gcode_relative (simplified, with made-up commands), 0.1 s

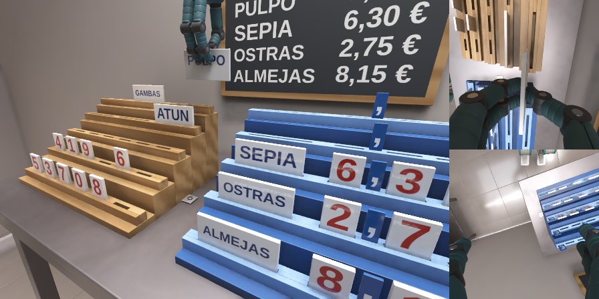R 422 -121 416, 0 0 -100, 0 100 0, 126, tips 0 -75 146, 12 74 147, -12 74 147. L 459 398 260, 0 3 -100, 96 26 1, 0, tips 0 8 144, 12 -8 146, -12 -8 146. Base. Head 45 19. Camera 174 66 221, 67 67 -32, 71 -71 0

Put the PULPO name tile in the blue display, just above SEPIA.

T2 G91 G1 X1.5 Y-20.2 Z-3.4 A0.5 B0.8 C0.2 S0.0
